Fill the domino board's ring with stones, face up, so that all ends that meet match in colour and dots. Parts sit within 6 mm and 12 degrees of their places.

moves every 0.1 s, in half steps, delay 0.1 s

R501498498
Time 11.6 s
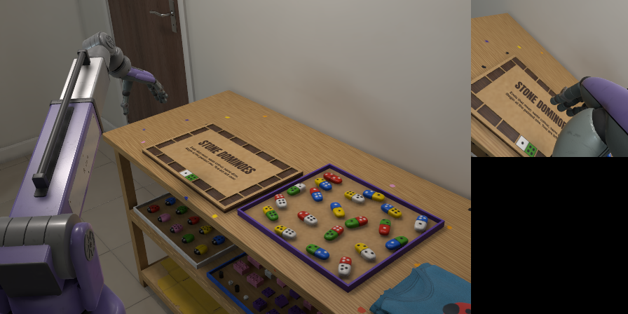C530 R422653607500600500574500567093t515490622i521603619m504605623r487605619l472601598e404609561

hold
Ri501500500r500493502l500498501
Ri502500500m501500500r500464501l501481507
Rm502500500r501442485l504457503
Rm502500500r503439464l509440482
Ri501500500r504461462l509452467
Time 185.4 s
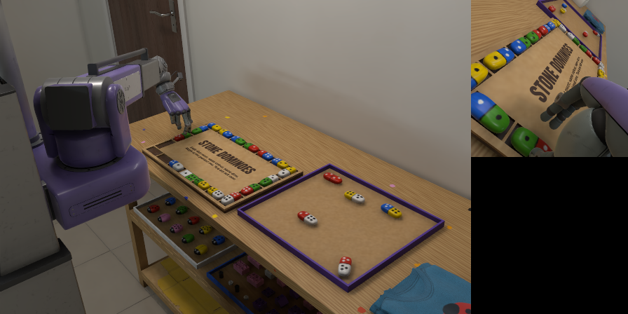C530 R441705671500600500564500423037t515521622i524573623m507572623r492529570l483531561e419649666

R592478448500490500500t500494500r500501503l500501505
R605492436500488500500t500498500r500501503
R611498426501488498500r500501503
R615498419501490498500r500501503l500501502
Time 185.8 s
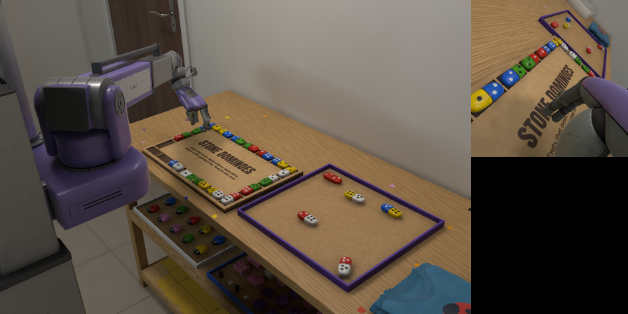C530 R459699662499600500569500428056t515512622i524582623m507583623r492530574l482532566e433644655

R611498412501490498500l500501502
R608500411499490497500r499500502l500500503
R603500406499490497500l500500503
R601498402500490500500l500500501
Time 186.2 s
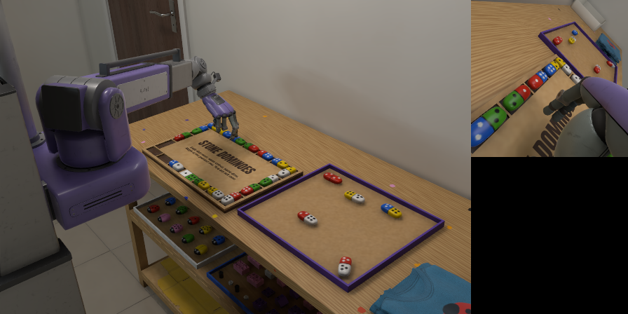C530 R482700644499600500574500433056t515512622i524583623m507583623r492531577l482532569e451643637

R597498398500490500500l500500501
R594498394499490497500
R591500390499490497500
R585500389499492497500
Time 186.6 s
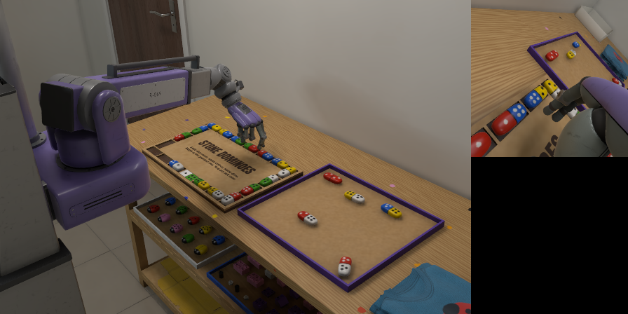C530 R502699624499600500579501439056t515512622i524583623m507583623r491531578l482532570e466643617

R582498383499492497500
R577498383501492498500
R574498381501492498500
R570500379499490497500
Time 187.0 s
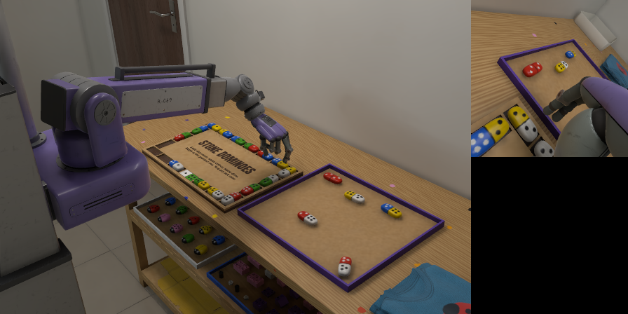C530 R520699600499600500583501444056t515512622i524583623m507583623r491531579l481532570e478642595

R565500376498490499500
R562500372498492499500
R556500371499492497500
R552500371499492497500
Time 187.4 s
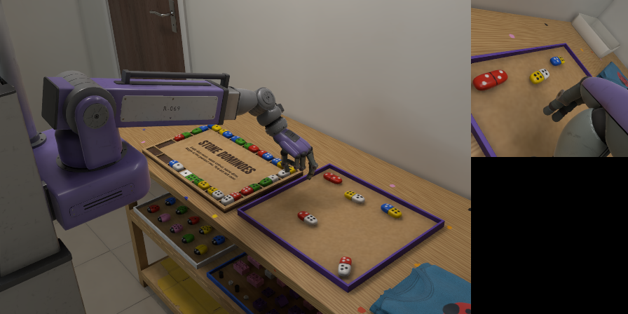C530 R534699575499600500586501450056t515512622i524583623m507583623r491531579l481532570e488642572

R547500366499490497500
R543502366498490499500
R538506363498490499500
R533510363501490498500
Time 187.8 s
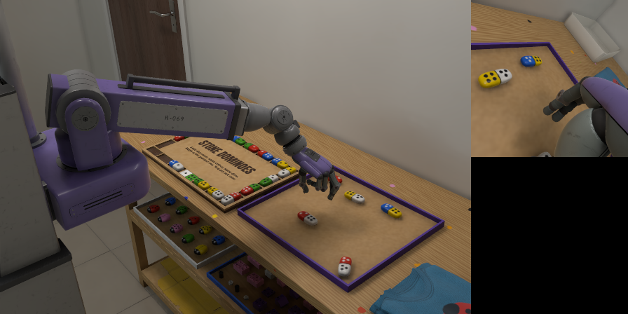C530 R544700547499600500590501456056t515512622i524583623m507583623r491531579l481532570e495642549

R528514360501490498500
R523516362498490499500
R516518365498490499500
R511516374498490499500
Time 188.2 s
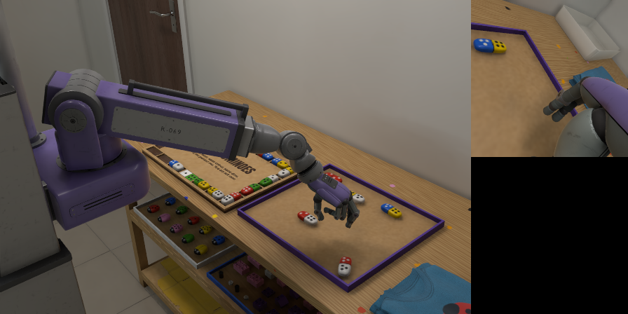C530 R550702519499600501593501463056t515512622i524583623m507583623r491531579l481532570e499644524

R506514396498492499500
R501512423498494499500
R499508452498496499500
R501502478
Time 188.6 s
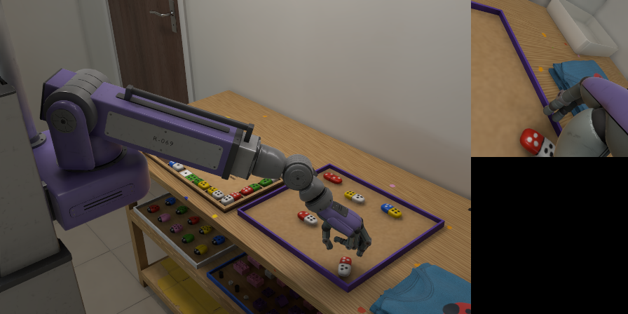C530 R551705499500600500595501469056t515512622i524583623m507583623r491531579l481532570e500647505

R499500493
hold
R500500500500500500500
hold
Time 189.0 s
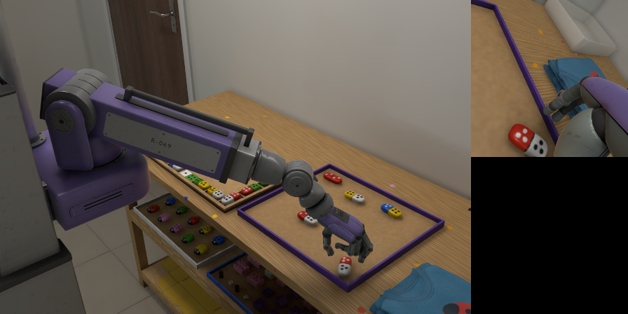C530 R551706494500600500595500470056t515512622i524583623m507583623r491531579l481532570e500647503

hold
R499510502500498500500t500504500i500499500m500496500
R499520502t500507500i500495500m500493500
R501528503500498500500t500510500i500492500m500490500
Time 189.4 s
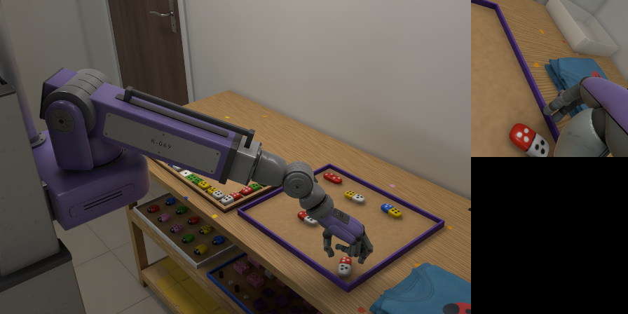C530 R551708494500600500596500471053t515514622i524582623m507581623r491531579l481532570e500648503

R501532503500496500500t500509500i500491500m500489500
R501530503i500491500m500489500
R500522500t500504500i500492500m500494500
R500510500t500504500i500492500m500495500
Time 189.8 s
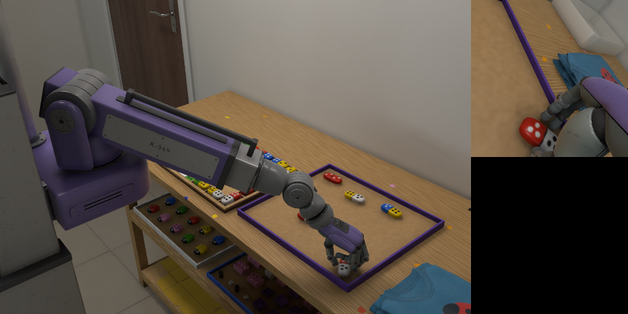C530 R551713494500600500596500472033t515523622i524573623m507569623r491531579l481532570e501653503

Rt500504500i500494500
Rt500501499i500497499m500498499
Rt500506498i500496499m499496498r500500498l501500499
Rt501511497i499494499m499494498r501499496l502499497
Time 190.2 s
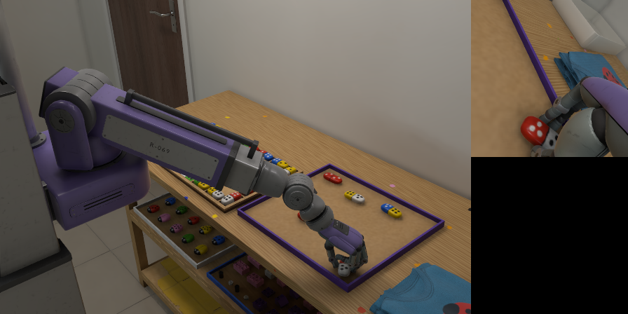C530 R551715494500600500596500472026t515525623i524566623m507566623r491531579l481532570e501655503

Rt501513496l502499496
Rr500499496l502499496
Rt501513497i499493499m500493498r500499496l502499496
Ri499492498r500499496l501499496
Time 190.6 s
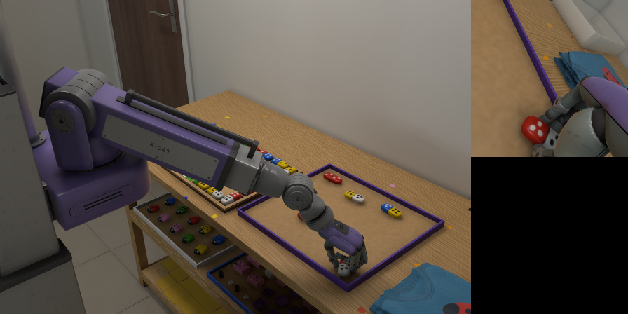C530 R551715494500600500596500472025t515526622i524566623m506565623r492530575l483531566e501655503

R499500502r500499496l501499496
Rr500499496l501500497
Rr500499496l500500497
hold
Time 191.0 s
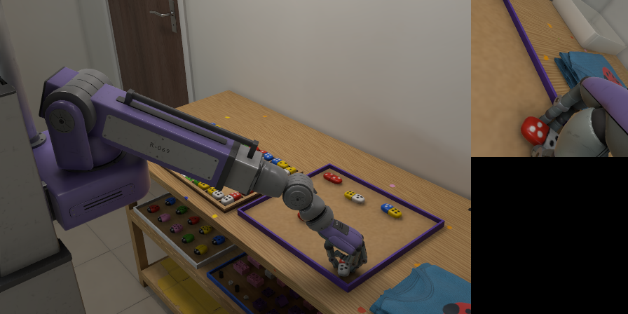C530 R551715495500600500596500472024t515526622i524565623m506565623r492529570l484530560e501655503

Rr500499496l500500498
hold
R498496499r500500496l500501499
R498490499
R499470506
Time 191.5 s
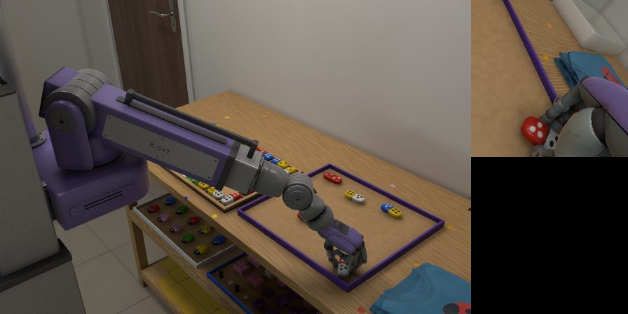C530 R551714494500600500596500472024t515526622i524565623m506565623r492528566l483530557e501654503

R500446516500502500500
R502436538500506500500t502514496i499494499r500500497l501500500
R501440564500508500500
R499456595500510500500
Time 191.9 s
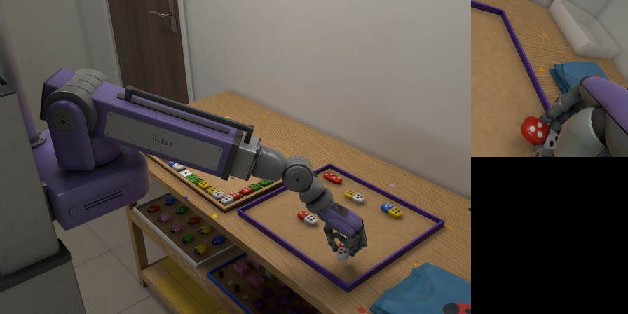C530 R551704500500600500595500470024t515526622i523565623m506565623r492528565l483531557e500647506

R492478616500512500500
R484494630501512498500
R477498635501512498500
R471500637502512501500
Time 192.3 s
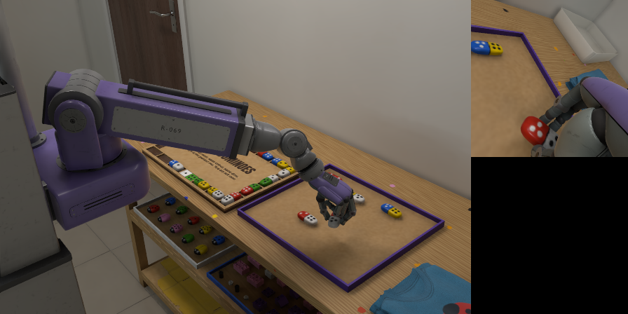C530 R549700525500600499592499462024t515526622i523565623m506565623r492528564l483531556e499642527

R465500636502512501500
R458500632502510501500
R451498633502510501500
R446498630502510501500
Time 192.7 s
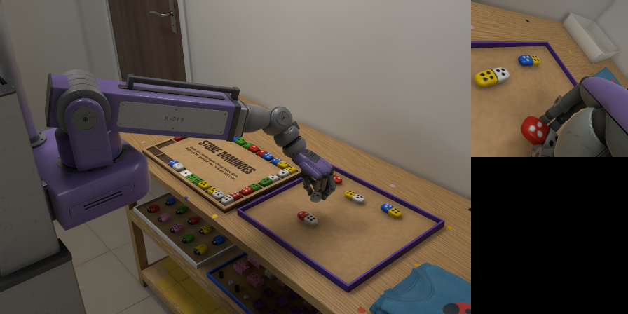C530 R541700553500600499589499454024t515526622i523565623m506565623r492528564l483531556e493642551

R442500628502510501500
R438500623504510502500
R431500622504510502500
R426500619502508501500
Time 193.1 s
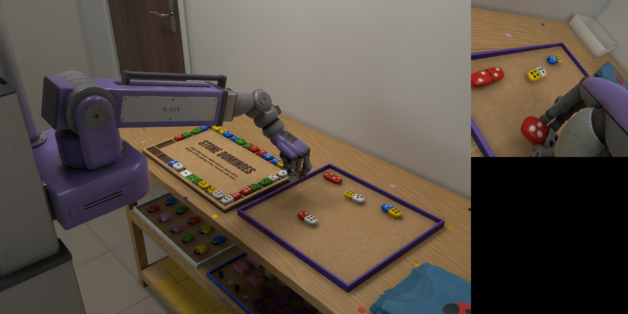C530 R529700580501600499585499448024t515526622i523565623m506565623r492528564l483531556e485643574

R421500616501508503500
R417500612503510504500
R413500610503510504500
R409500605503510504500
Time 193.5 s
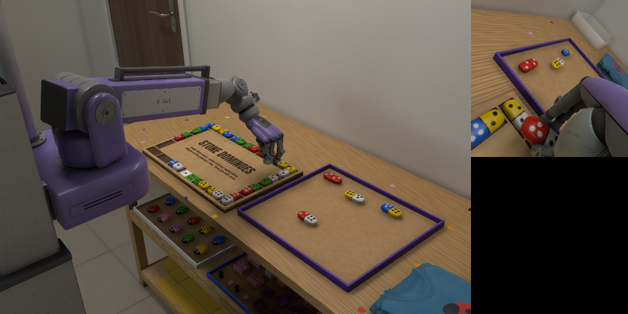C530 R514700601501600499582498443024t515526622i523565623m506565623r492528564l483531556e473643596

R406500602501510503500
R402500597501510503500
R398500592503508504500
R393502588503510504500
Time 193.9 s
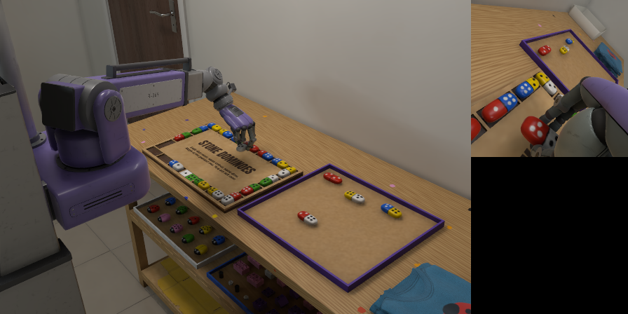C530 R494700623502600499577498437024t515526622i523565623m506565623r492528564l483531556e458643617

R391502584501510503500
R385504581501510503500
R384506576500510504500
R379512571502512505500
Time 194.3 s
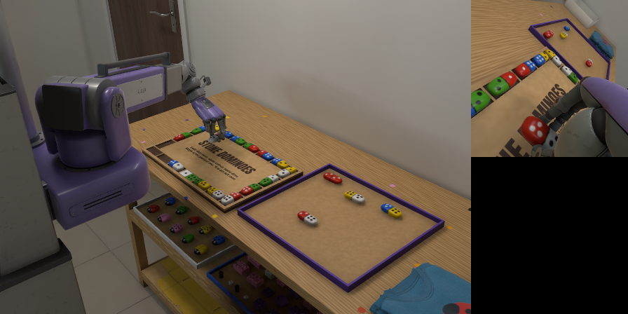C530 R468700643502600500572498431024t515526622i523565623m506565623r492528564l483531556e441644634

R377514563503512504500
R376516556501512503500
R378516548500512504500
R390516538500512504500
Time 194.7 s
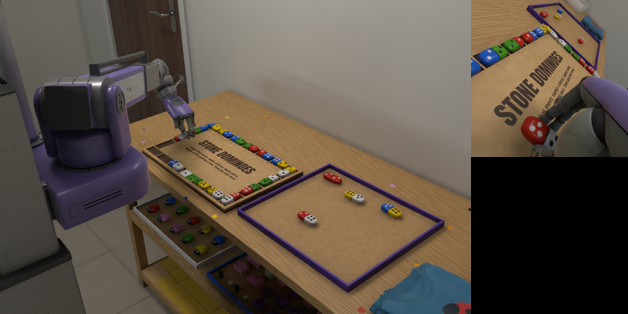C530 R446703655502600500567499425024t515526622i523565623m506565623r492528564l483531556e421647649

R411514525500510504500
R440510513500508504500t500513496
R469504506
R487502502501502503500
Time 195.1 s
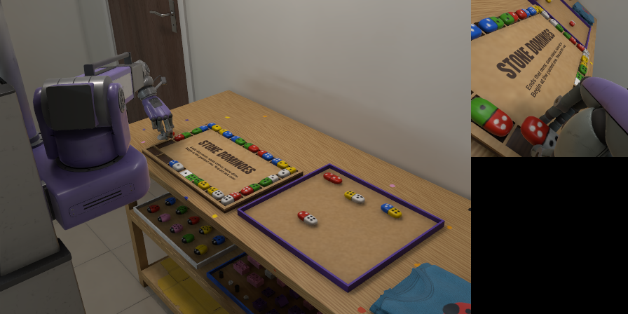C530 R426706661501600500561499421024t515526622i523565623m506565623r492528564l483531556e406649657

hold
hold
R501498498
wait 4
R502498496
hold
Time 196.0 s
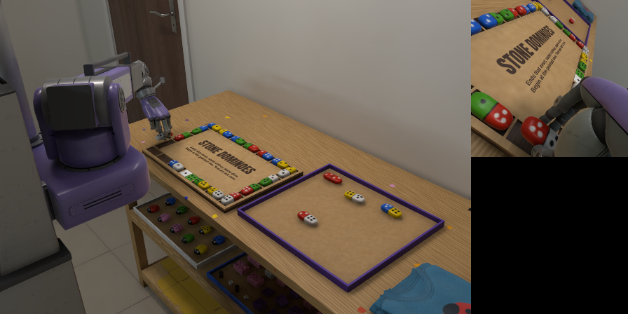C530 R425706662500600500560500420024t514526622i523565623m506565623r492528564l483531556e405649657

hold
hold
R501506498500498500500
R499516497500496500500
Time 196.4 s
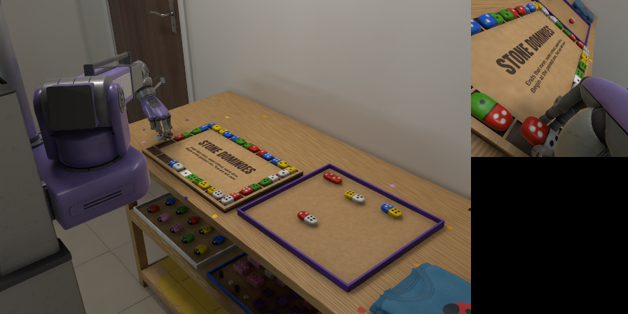C530 R425706662500600500560500420024t514526622i523565623m506565623r492528564l483531556e406649657

R499522497500496500500
R501520498502496501500
R501514498
R501508498
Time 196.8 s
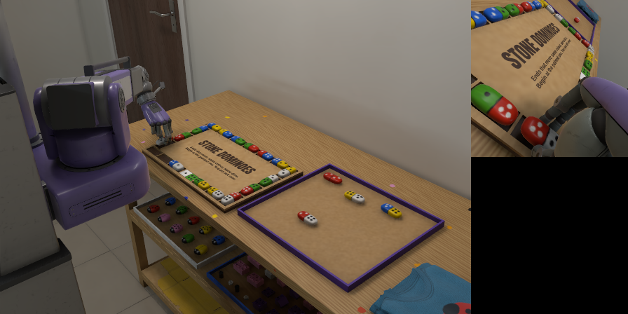C530 R425711661500600500563500422024t514526622i523565623m506565623r492528564l483531556e405653656

R500504500
hold
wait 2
R501498498t501507499i500497500m500496499r500500499
Rt500499500i500499500m500499500r500499500l500500499
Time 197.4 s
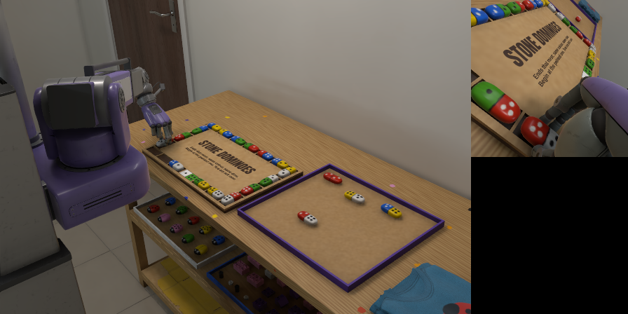C530 R425712662500600500563500422024t514526622i523565623m506565623r492528564l483531556e405654656

R503498499i500501500m500501500r499500500l499500500
Rr500501500l500500501
R501490498t500500499i500502500m500501500r500501500l500500501
R502482496t500499500i500502500m500502500l501500501
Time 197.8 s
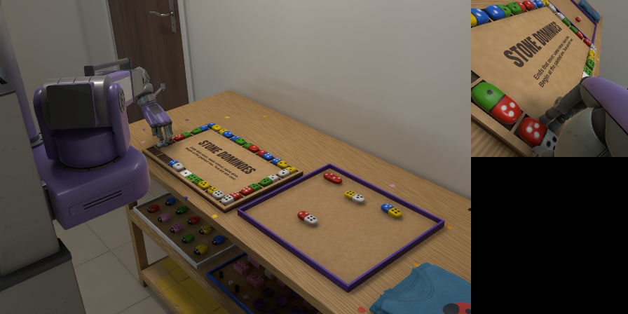C530 R425712662500600500563500422027t514524622i524566623m506566623r492528565l483531556e405654656

R507464495500498500500t500495500i500507500m500507500r500500503l500500504
R519448490500494500500t500493500i500510499m500510499l500500505
R542446477500488500500t500490500i500511499m500511499r499502509l500501510
R565458465500480500500t501490500i500510500m500511500l500501506
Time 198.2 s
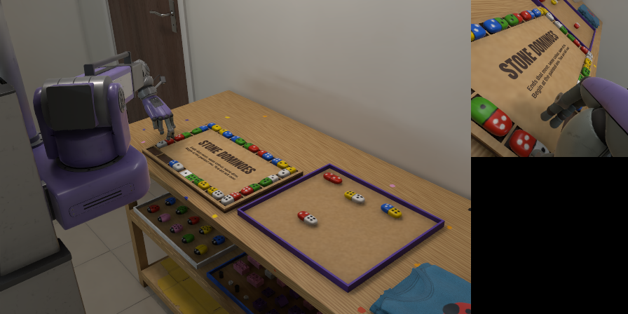C530 R428704660500600500565500424040t514519622i524574623m506574623r492529568l483530560e407648655

R588476452500472500500t501494500m500507500r499501505
R606490444501468498500t500498500r500501503l500501502
R616498438501464498500r500501503l500501502
R620500433499462497500r500501503l500501502
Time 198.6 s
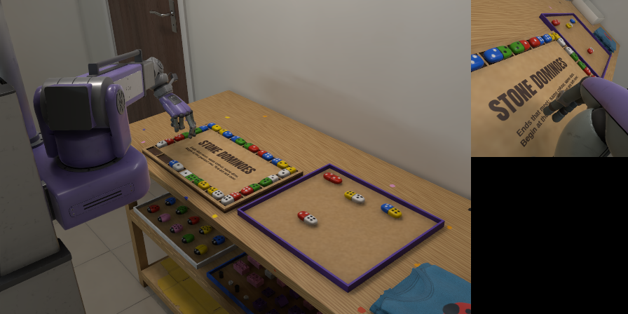C530 R447699650499600500579501439056t515512622i524582623m506582623r492530576l482532566e418643642

R620500431499464497500l500501504
R620500431501464498500
R618498430501464498500l500500503
R619498428501464498500
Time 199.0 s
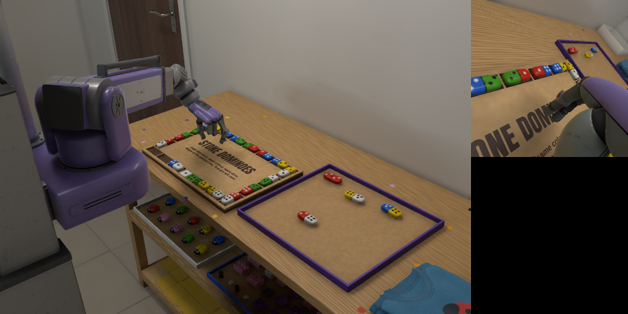C530 R472700637499600500592501462055t515512622i524582623m506583623r491531578l482532570e436642623

R617498427501464498500
R615500426501464498500
R616500424499464497500
R614500425499464497500
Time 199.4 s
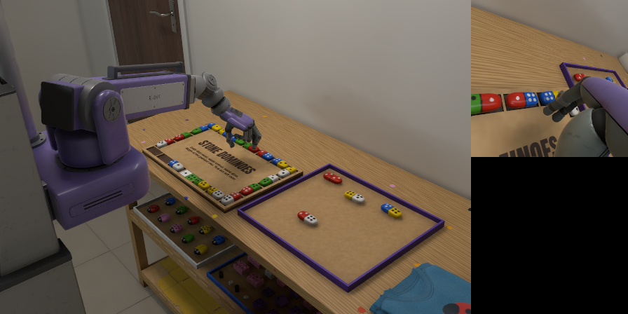C530 R496699622498600500599501487055t515512622i524582623m506583623r491531579l482532570e454642603

R615500422502464496500
R615500419502464496500
R613500418501464498500
R612502420501464498500
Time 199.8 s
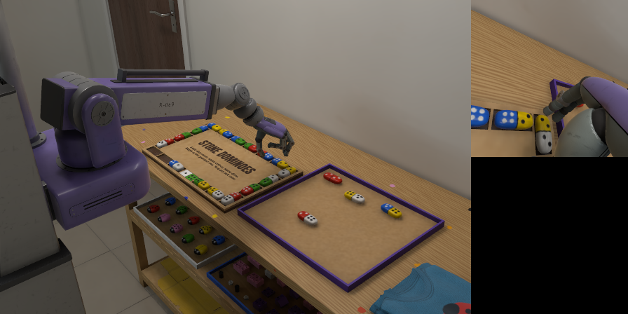C530 R519700606499600500599501513055t515512622i524582623m506583623r491531579l482532570e473642584

R613506418501464498500
R613510418501464498500
R611514417501464498500
R608516415499464497500
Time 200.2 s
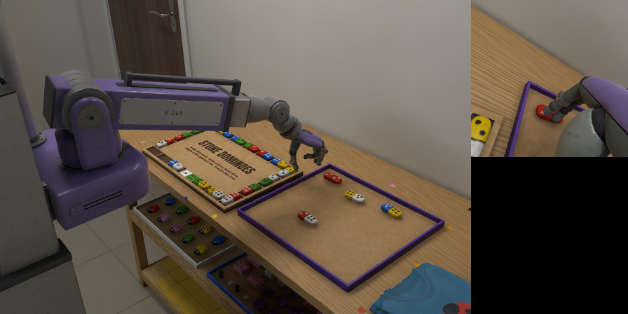C530 R540701591499600500593501536055t515512622i524582623m506583623r491531579l482532570e494643566

R604516418499464497500
R596516424499466497500
R576512439501472498500
R554510454500478500500
